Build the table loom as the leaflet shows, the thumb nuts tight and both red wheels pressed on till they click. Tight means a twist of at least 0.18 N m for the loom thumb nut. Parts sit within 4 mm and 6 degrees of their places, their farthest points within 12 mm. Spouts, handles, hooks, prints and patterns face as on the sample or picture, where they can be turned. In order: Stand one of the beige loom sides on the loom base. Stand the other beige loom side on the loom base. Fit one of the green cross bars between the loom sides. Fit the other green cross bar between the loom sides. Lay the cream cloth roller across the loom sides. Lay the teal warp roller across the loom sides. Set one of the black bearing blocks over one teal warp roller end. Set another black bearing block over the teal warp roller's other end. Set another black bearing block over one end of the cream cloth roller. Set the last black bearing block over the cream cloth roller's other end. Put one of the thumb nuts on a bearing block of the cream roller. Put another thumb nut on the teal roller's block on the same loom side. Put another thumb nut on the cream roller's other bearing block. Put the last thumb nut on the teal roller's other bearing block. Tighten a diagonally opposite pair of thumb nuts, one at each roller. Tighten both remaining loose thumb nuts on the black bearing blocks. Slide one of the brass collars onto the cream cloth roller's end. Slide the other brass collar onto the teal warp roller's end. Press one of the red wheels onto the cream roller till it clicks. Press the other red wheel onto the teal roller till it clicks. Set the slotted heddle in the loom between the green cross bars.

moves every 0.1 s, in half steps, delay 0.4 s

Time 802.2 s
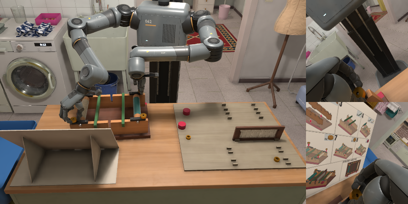C537 R416676458496600497415495448020t517528623i525564624m506566624r487540559e405611557 L487677519500600505504505400021t518472624i525435625m506435624r487460559e568616511

R500496500500490500500i500502500m500501500 L494496501498488502500t500501500i500499500m500499500
R500496500500478500500t500499500i500503500m500502500 L496496501498476500500t499502500i500498500m500498500e520490500
R500498502500456500500t500498500i500503500m500503500 L498496502500444500500t499502500i500498500m500497500
R499498504500436500500t500496500i500503500m500504500 L502498502500416500500t499505500i501495500m500495500r500501502e584484509
R499498504500426500500t500496500e466484546 L503498505500406500500i501494499r500501504
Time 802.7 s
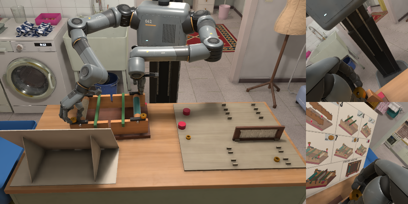C537 R416675458497600497416496446022t516527623i525564624m506566625r487541558e405611557 L487677519500600505506505400023t518473624i525435625m506434624r487459558e568616511

R499498504500426500500 L501496504500404500500t500502499i500496499r500501506
R497498504500430498500i500501500r500500501 L499498504500410502500i500499500r500500505
R497500504500436498500i500502500m500501500r500500504 L499500504500416502500r500500504
R498502502498440498500r500499506 L500502502500420502500
R500504502498442498500i500502501r500500506e500480502 L502504500500426502500
